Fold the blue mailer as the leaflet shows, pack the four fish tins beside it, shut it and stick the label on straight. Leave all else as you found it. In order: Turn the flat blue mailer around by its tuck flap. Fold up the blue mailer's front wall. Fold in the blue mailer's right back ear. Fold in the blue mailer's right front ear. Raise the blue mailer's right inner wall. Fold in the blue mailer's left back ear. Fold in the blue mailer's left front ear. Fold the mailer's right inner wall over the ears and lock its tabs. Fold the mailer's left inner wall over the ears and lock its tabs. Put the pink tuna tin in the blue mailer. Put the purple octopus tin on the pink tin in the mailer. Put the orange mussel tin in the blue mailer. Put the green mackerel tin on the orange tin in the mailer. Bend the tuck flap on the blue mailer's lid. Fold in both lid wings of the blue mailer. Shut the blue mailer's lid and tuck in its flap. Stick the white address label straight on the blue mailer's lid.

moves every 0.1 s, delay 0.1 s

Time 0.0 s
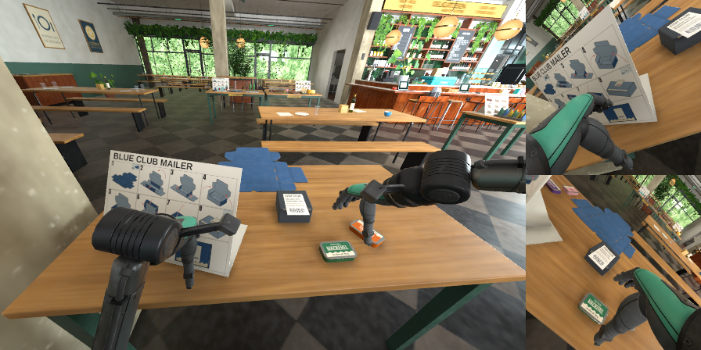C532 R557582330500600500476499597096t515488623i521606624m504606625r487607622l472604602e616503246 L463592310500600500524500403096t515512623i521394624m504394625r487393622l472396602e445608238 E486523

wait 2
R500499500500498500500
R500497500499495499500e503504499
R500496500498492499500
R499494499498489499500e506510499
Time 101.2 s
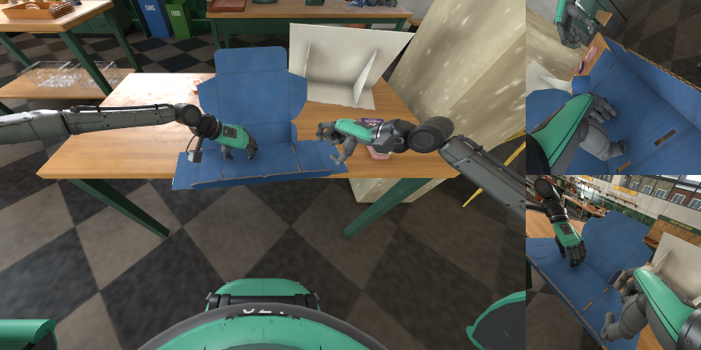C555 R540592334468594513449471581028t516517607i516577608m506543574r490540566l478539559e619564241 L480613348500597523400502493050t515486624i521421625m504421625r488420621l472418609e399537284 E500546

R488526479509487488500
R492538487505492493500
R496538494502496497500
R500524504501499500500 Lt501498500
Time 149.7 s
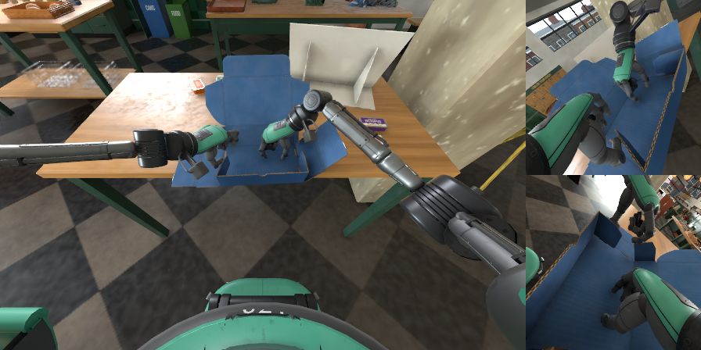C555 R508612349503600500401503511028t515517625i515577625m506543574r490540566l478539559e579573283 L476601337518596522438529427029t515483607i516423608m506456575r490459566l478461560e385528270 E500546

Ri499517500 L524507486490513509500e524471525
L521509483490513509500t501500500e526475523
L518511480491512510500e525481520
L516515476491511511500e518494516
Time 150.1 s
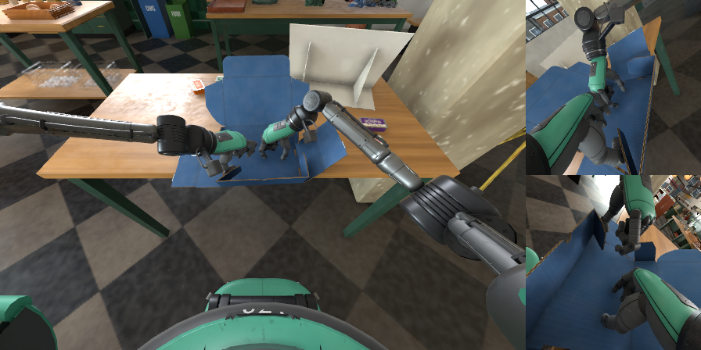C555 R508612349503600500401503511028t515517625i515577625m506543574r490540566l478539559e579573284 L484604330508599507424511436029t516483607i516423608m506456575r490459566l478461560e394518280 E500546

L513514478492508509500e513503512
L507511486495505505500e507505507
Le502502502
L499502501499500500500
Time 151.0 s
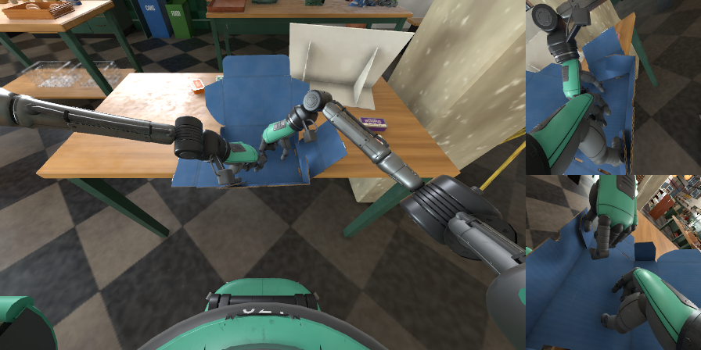C555 R508612349503600500401503511028t515517625i515577626m506543574r490540566l478539559e579573283 L487607323500600500418500442028t516483607i516423608m506456575r490459566l478461560e398519283 E500546

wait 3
L493494515504496495500e487512491
L485487527507491490500e475520481
L479486531509487488500t500501500
L478489527510487489500
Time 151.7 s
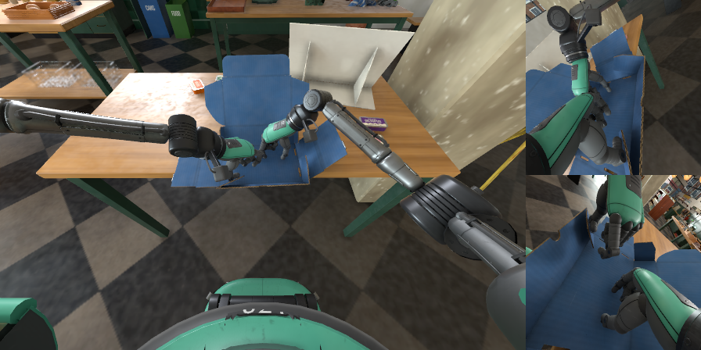C555 R508612349503600500401503511028t515517625i515577626m506543574r490540566l478539559e579573283 L484604329508600506423510437028t517483607i516423608m506456575r490459566l478461560e390525277 E500546

L477491522510487490500
L473489518510486491500
Ri500516499 L468485512509486491500
L463481506509487492500
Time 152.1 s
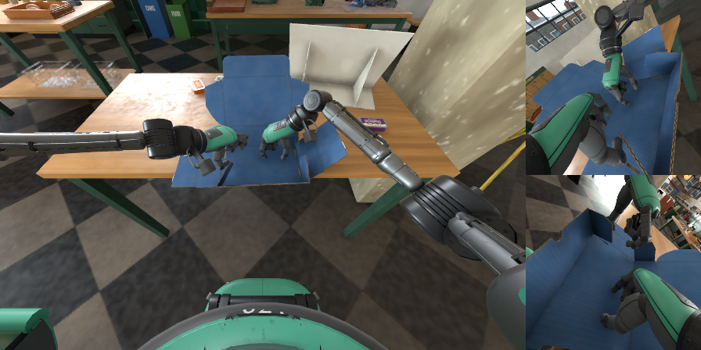C555 R508612349503600500401503511028t515517625i515577626m506543574r490540566l478539559e579573283 L475599337518596523439529426029t517484607i516423608m506456575r490459566l478461560e381534266 E500546

Ri499516499 L461476498506491495500
L463476491502494498500
L477483492
L491495497
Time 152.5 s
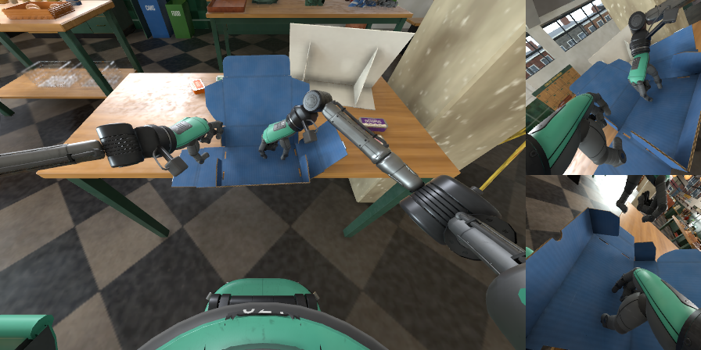C555 R508612349503600500401503511028t515517625i515577624m506543574r490540566l478539559e579574283 L462590336521593532450538422029t517484607i516423608m506456575r490459566l478461560e375534252 E500546

Ri500516501
hold
hold
L510503487498507502500
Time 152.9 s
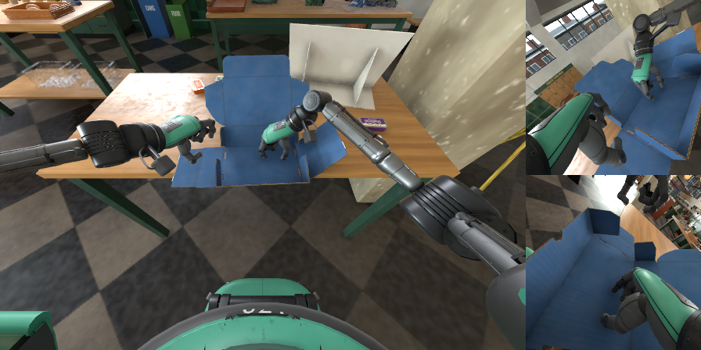C555 R508612349503600500401503511028t515517625i515577625m506543574r490540566l478539559e579574283 L460588335520593531450537422029t517484607i516423608m506456575r490459566l478461560e374533249 E500546

Ri500516501 L521505472497514503500
L527505462496517504500
L528506463496517504500e501495504
Ri500515501 L528506466496518504500e504491511
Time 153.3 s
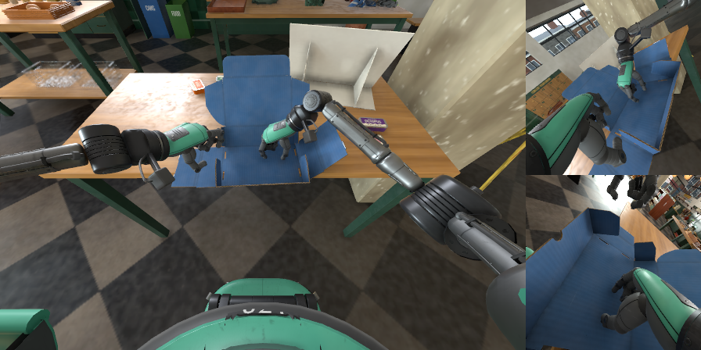C555 R508612349503600500401503511028t515517625i515577625m506543574r490540566l478539559e579573284 L468590323521595524436532431029t517484607i516423608m506456575r490459566l478461560e374532249 E500546

L527509471495517503500e506493516
L520521476496513502500e505501514
L512535483497508501500e505508513
L504543500
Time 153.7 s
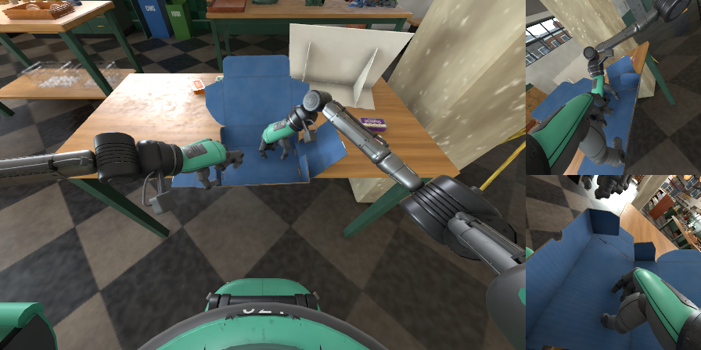C555 R508612349503600500401503511028t515517625i515577626m506543574r490540566l478539559e579574284 L478595311521596516421526444029t517484607i516423608m506456575r490459566l478461560e376532255 E500546

L500540517
L498522525
L498501525500500500500
Ri499516500 L498489525
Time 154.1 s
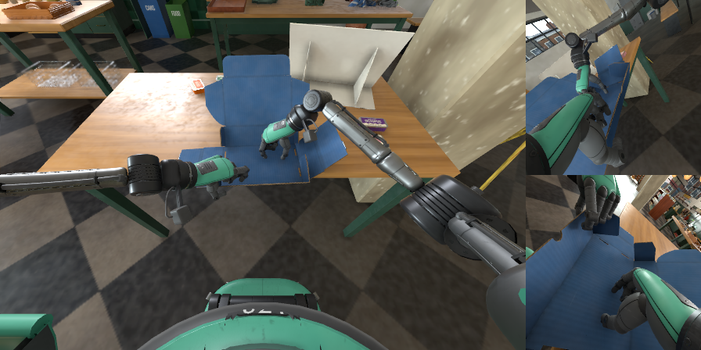C555 R508612349503600500401503511028t515517625i515576626m506543574r490540566l478539559e579573283 L478607316521597514420526445029t517484607i516423608m506456575r490459566l478461560e379534262 E500546

L498490521
L493491503t499499500
L485492484
L472491481
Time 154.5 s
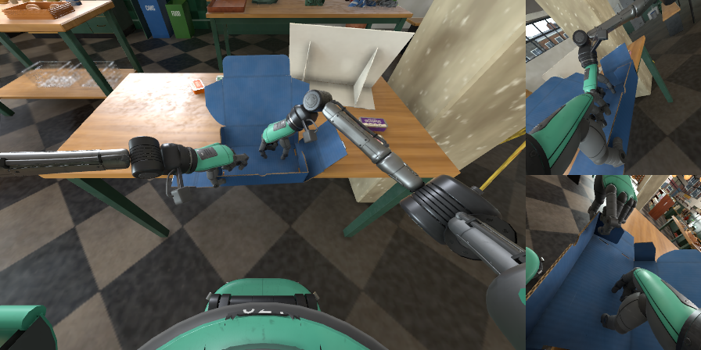C555 R507612349503600500401503511028t515517625i515577626m506543574r490540566l478539559e579573283 L476603319521597515420526445029t516483607i516423608m506456575r490459566l478461560e378530259 E500546

Ri499516500 L461490490e482504453
L456488498e484510449
L455489499e488513450
L455489499e492510454
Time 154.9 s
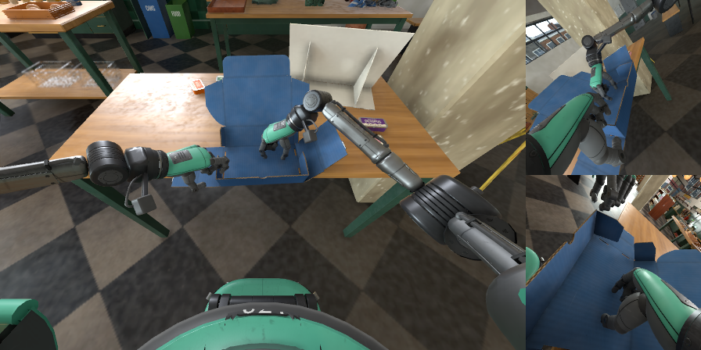C555 R508612349503600500401503511028t515517625i515577626m506543574r490540566l478539559e579574284 L462598315522596515421526445028t516483607i516423608m506456575r490459566l478461560e372533240 E500546

Ri500516500 L457490499
L471493500
hold
L498501503
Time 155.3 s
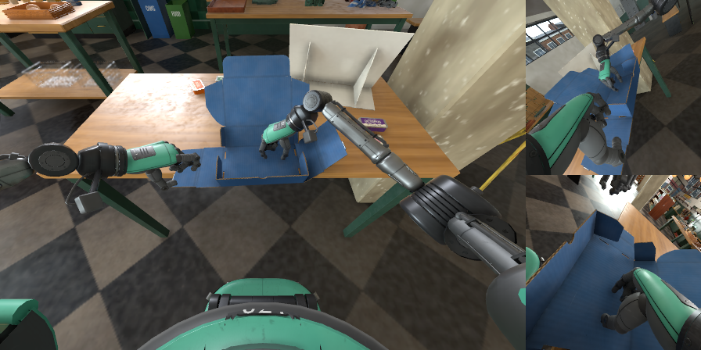C555 R508612350503600500401503511028t515517625i515577625m506543574r490540566l478539559e579574284 L449595313522596515421527445028t516483607i516423608m506456575r490459566l478461560e371536229 E500546

hold
hold
Lt504498501i500497502m500500501
Lt528484504i500481507m500498516r500501507l501500501
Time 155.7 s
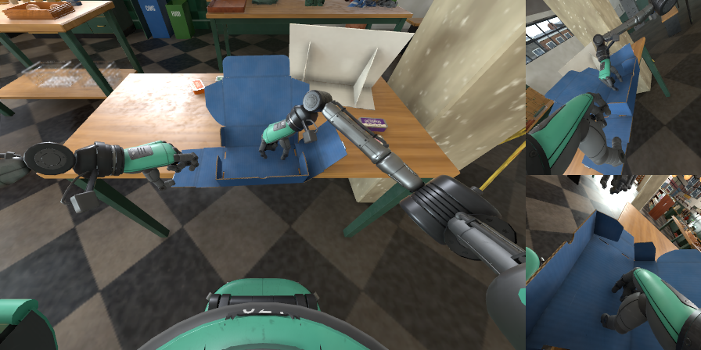C555 R508612349503600500401503511028t515517625i515577625m506543574r490540566l478539559e579574284 L448594313522597515420526445028t517483607i516422608m506456575r490459566l478461560e371536229 E500546

Lt547465497i502460505m498473544r499493532l500500514
Lt547446482i505445490m497422544r494453553l492477541
Lt524438469i508460487m499402514r494408532l483436537
Lt495446469i509476485m501420481r494410501l481423512
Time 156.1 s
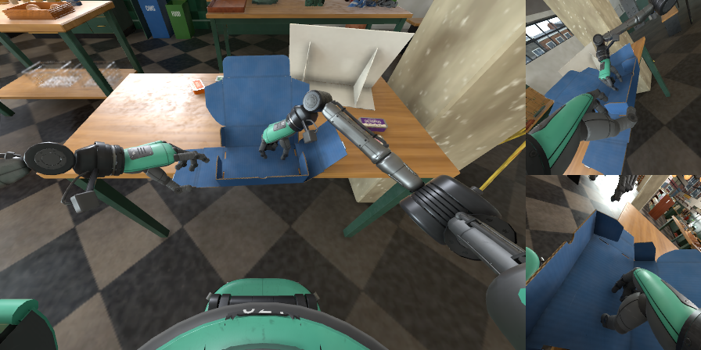C555 R508612349503600500401503511028t515517625i515577625m506543574r490540566l478539559e579574284 L448595313522597514420526445039t573430594i521366605m503385626r487414621l472438602e371536229 E500546

Lt485467479i506491492l487445488
Lt484485491i503495495m501488489l497478486
Lt492496500m500496496r499491491l500492493
Lt515512505
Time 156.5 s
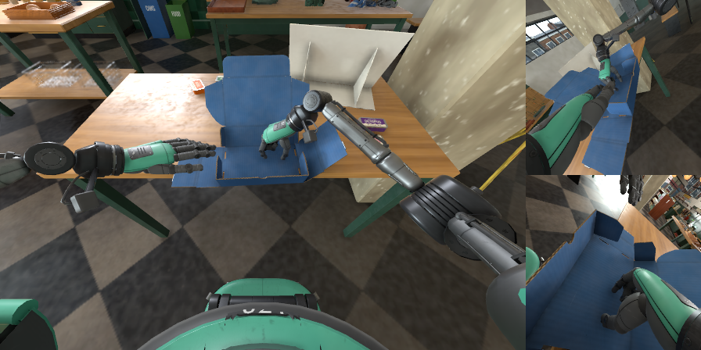C555 R508612349503600500401503511028t515517625i515577625m506543574r490540566l478539559e579574284 L448594313522597515420526445029t557396573i527357597m504347602r483360602l460382589e371536229 E500546

Lt515511505
Lt514510502
Lt513509499
Lt513510498
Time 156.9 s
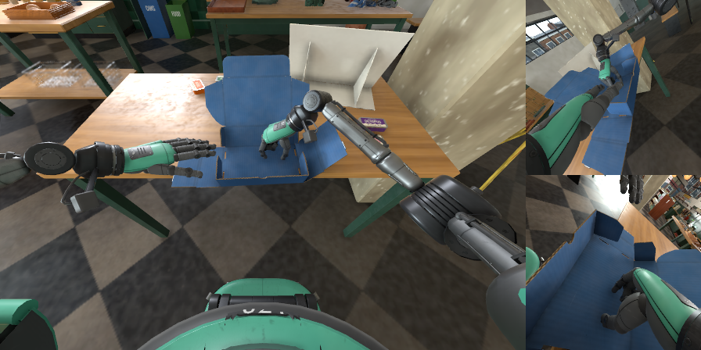C555 R508612349503600500401503511028t515517625i515577625m506543574r490540566l478539559e579574284 L448594313522597515420526445043t575409578i527356597m504346601r482355597l460379588e371536229 E500546

Lt513510498
Lt513513499
Lt513514499
Lt512514498
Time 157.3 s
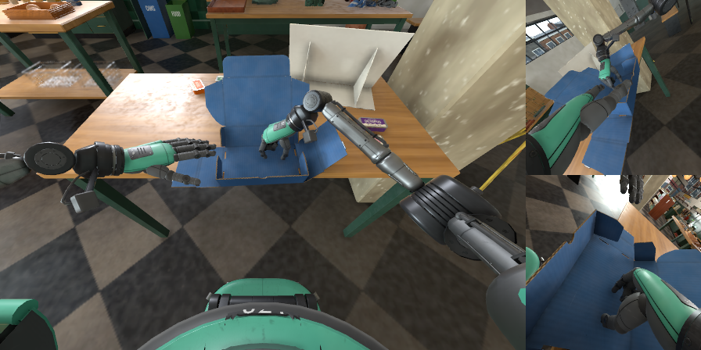C555 R508612349503600500401503511028t515517625i515577625m506543574r490540566l478539559e579574284 L448594313522597515420526445057t591424576i527356597m504346601r482355597l460379588e371536229 E500546

Lt512515497
Lt510515496
Lt510515496
Lt509516495
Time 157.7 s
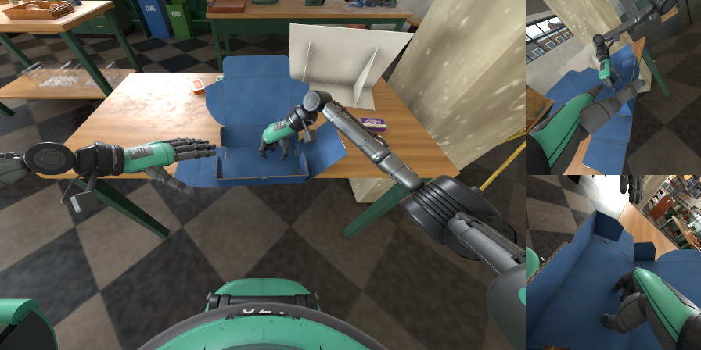C555 R508612349503600500401503511028t515517625i515577625m506543574r490540566l478539559e579574284 L448594313522597515420526445075t605442572i527356597m504346601r482355597l460379588e371536229 E500546

L500501506500499500500t509516494
Ri499516500 L504503522500492500500t507517494
L509504540500484500500t506517494
L513505551501480499500t505517494
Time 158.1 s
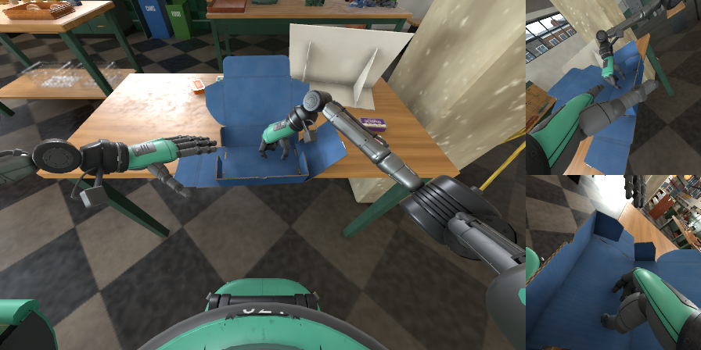C554 R508612350503600501401503511028t515517625i515577625m506543574r490540566l478539559e579574284 L450595321519597517426526437096t615462565i527356597m504346601r482355597l460379588e371534236 E500546

L514505554502480499500t505517493
L515505553502480498500t504517492e514501548
Ri500516500 L514506552502480498500t502517492
L511518542502483498500t501516493
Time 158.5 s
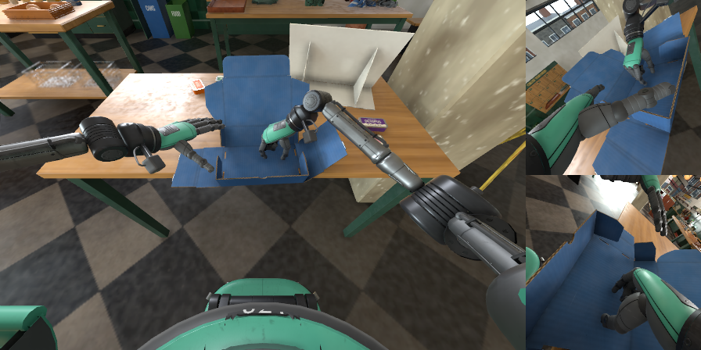C555 R508612349503600500401503511028t515517625i515577625m506543574r490540566l478539559e579573284 L455597341515596523446527420096t620483556i527356597m504346601r482355597l460379588e376533255 E500546

L507529531502488499500t500516493
L503532517501494500500t499516492
L500525508t499513493
L499514503
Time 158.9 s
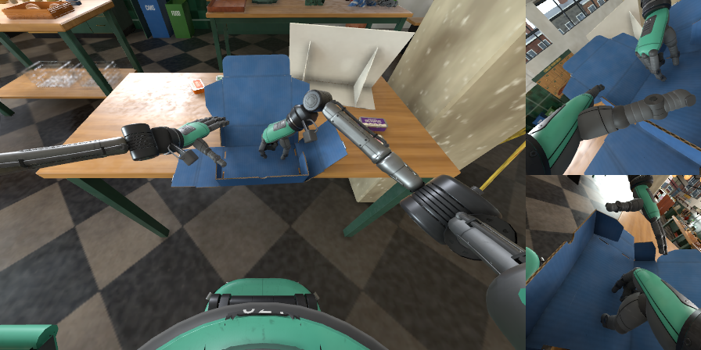C555 R508612349503600500401503511028t515517625i515577625m506543574r490540566l478539559e579573283 L457606349513596526455529415096t620500548i527356597m504346601r482355597l460379588e380538263 E500546

hold
hold
Lt499505497
hold
L500503498
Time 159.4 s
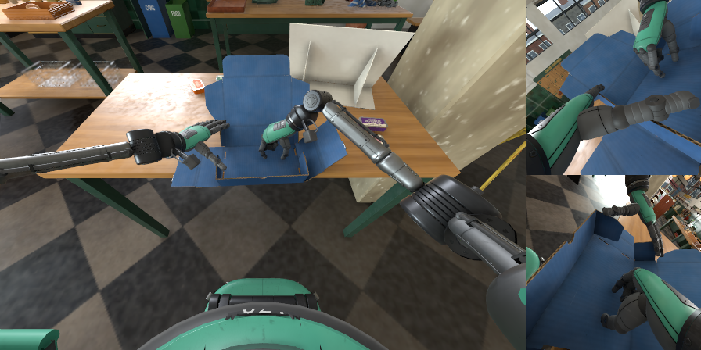C555 R508612349503600500401503511028t515517625i515577625m506543574r490540566l478539559e579573283 L457608349513596526455529415096t619503546i527356597m504346601r482355597l460379588e380540263 E500546

L500505490
L501507484
L501507481
L502509481
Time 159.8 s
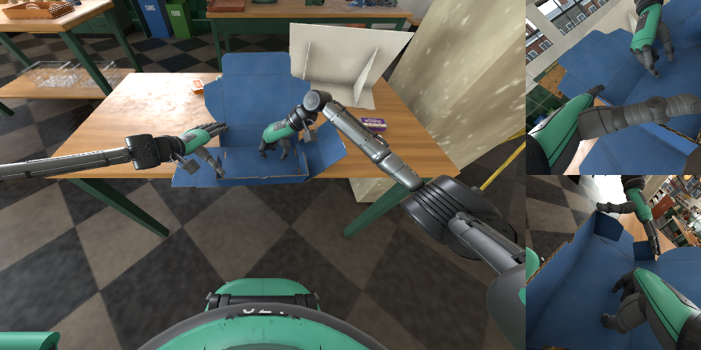C555 R508612349503600500401503511028t515517625i515577625m506543574r490540566l478539559e579573283 L458609344513596526455530416096t619506545i527356597m504345600r482355597l460379588e379541260 E500546

L502510482
L503512482
L502513483
Ri500515501 L502514483
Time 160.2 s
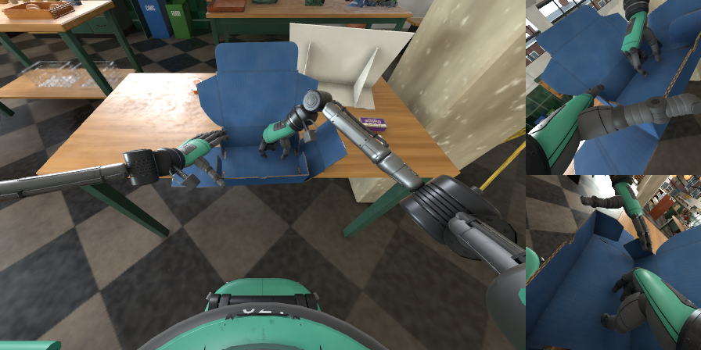C555 R508612349503600500401503511029t515517625i515577625m506543574r490540566l478539559e579574284 L459612336514595527455530416096t619506545i527356597m504344598r482355597l460379588e377543256 E500546

L502514484
L503513487
Ri499515501 L502511495499500500500m499500500r502501501
L501512498m500499499
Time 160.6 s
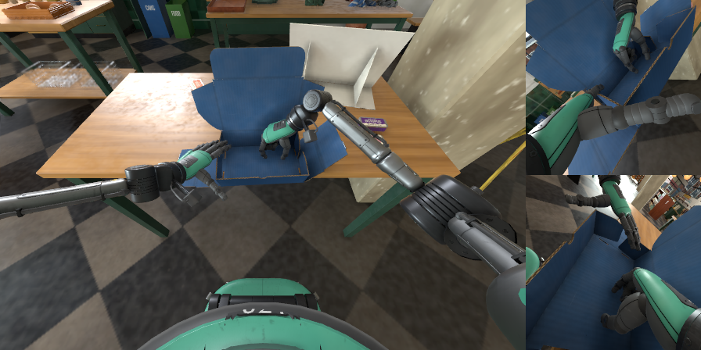C555 R508612349503600500401503511028t515517625i515577626m506543574r490540566l478539559e579573284 L460616330514595527456530415096t619506545i526355595m505345601r480355597l460379588e377545254 E500546

L500511502r502501502
L499510502
Ri500516500 Lm498502502
L499508501m498502503
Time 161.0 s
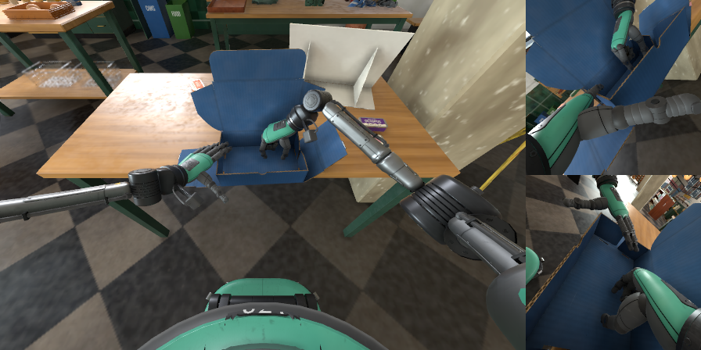C555 R508611349503600501401503511028t515517625i515576626m506543574r490540566l478539559e579573284 L460617330514595527456531415096t619506545i526355594m506343598r480355598l460379588e377546254 E500546

Lm498501502r502501500
Ri500516499 Li500501501
Lr503500500
Lt498501509
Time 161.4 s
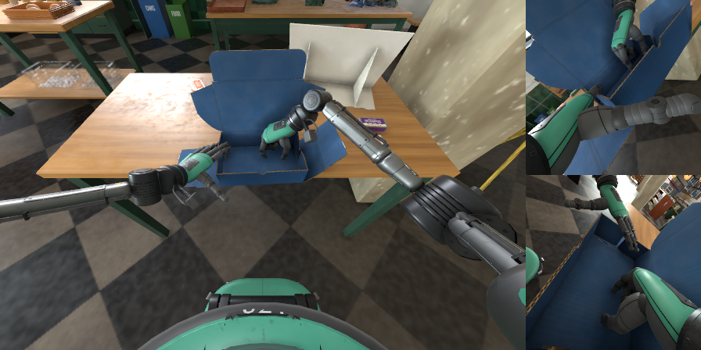C555 R508612349503600501401503511028t515517625i515577626m506543574r490540566l478539559e579574284 L460617330514595527457531415096t619506545i525354594m505344599r479356598l460379588e377546254 E500546

Lt498494513i501501502m499501501
Lt499488515
Lt500490508
L500507500t499483509m499499498r503499499
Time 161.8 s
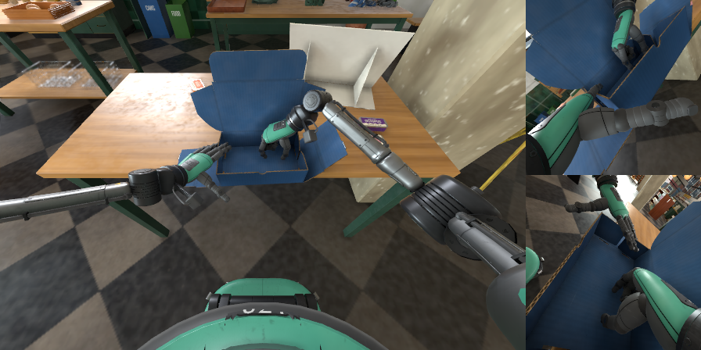C555 R508612349503600500401503511029t515517625i515577625m506543574r490540566l478539559e579574284 L460617330514595527457531415096t617498559i525353593m506345600r479356599l460379588e377546254 E500546

Lt498485508m498498497
Lt497483509i500502503m498498496
Lt495483508
Lt495483507i500502502
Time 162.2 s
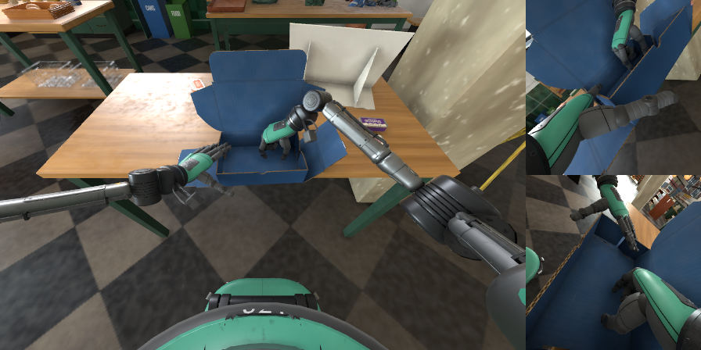C555 R508612349503600500401503511028t515517625i515577625m506543574r490540566l478539559e579574284 L460617330514595527457531415096t615479569i525353592m506345600r479356598l460379588e377546254 E500546

Ri500515501 Lt494483506i501502503m499497496r502499499
Lt493483505i502502502
Lt492483504m498498497
Lt491484504m499501501
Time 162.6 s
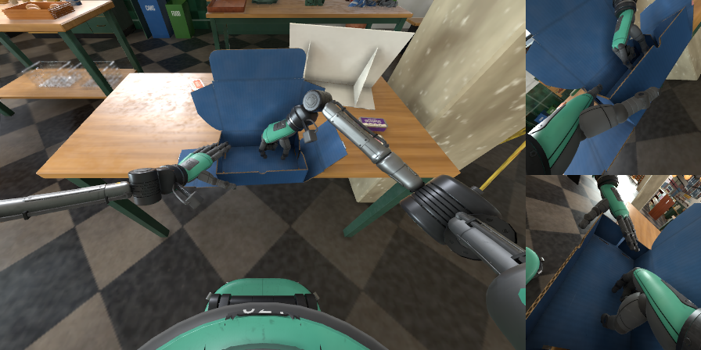C555 R508612349503600500401503511028t515517625i515577625m506543574r490540566l478539559e579573284 L460617331514595527457530415095t607458577i524353593m506342597r479355597l460379588e377546254 E500546

Lt490484503i502500500m499502502
L500509499t489485502r503500500
R501516499 L500510500t489485502m499498497r504500500e502500504
R501501497 L500510501t488485501i502501501m498496494
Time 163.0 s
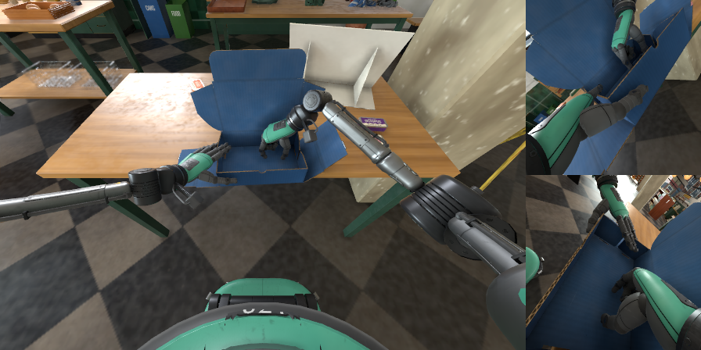C555 R508612349503600501401503511028t515517625i515577625m506543574r490540566l478539559e579573284 L460618330514595527457530415078t599443579i524353593m506345601r478355597l460379588e377546254 E500546

R502481495 L499510501t488486501m499495493r505501502
R501461494 Li501501501
R503447496i500492500 Lm498498497
R508449495i500487500 Lm498501500r505502502
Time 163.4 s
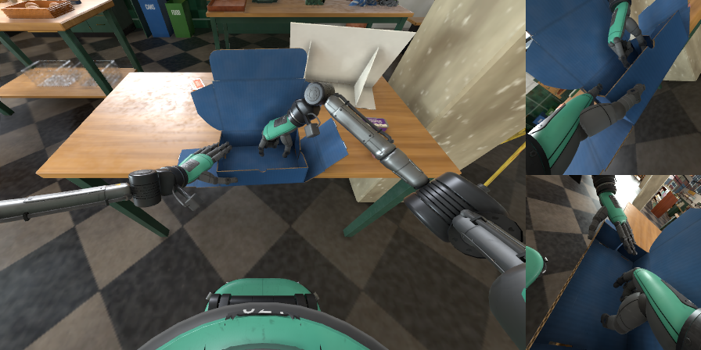C555 R509602347506600499401506511036t515517625i515591626m506543574r490540566l478539559e581570285 L461618330515595527456531416079t599441578i524352591m506342596r478355597l460379588e377545254 E500546

R516451496i500488499
R525457497i500494499
R533462497
R539467498499501500500i500499500 Lt490485497i502503504m498501502
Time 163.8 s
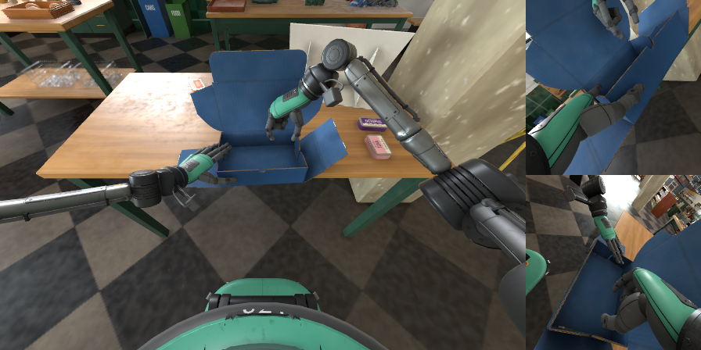C555 R516583345507600500401507511029t515517625i515578625m506543574r490540566l478539559e587564286 L461618330515595528456532416078t598441578i523352592m506344599r477356598l460379588e377545254 E500546

R542470499
R543482501501498508500 Lm498501501
R542496503502495517500 L499510500m498500499
R542508504503494523500e525514471 Li501501502m498499498
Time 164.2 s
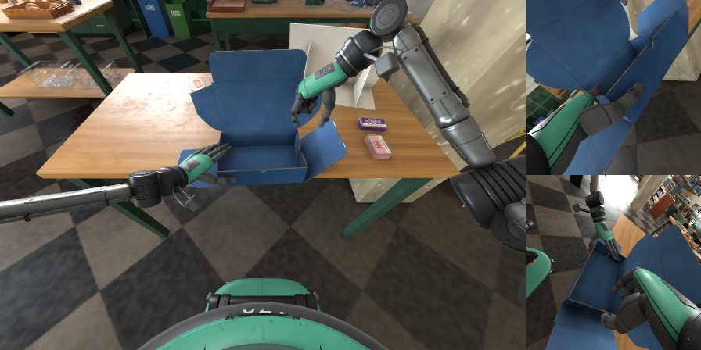C555 R533573344500600501400500510028t515517625i515577625m506543574r490540566l478539559e597562280 L460618330515595528455532416076t599440577i523353592m506345601r477356598l460379588e377545254 E500546

R542510505504495525500e520514472 Lt489486500m498498498
R542511505504495526500e514514476
R542511505504494526500
R541515505503494525500
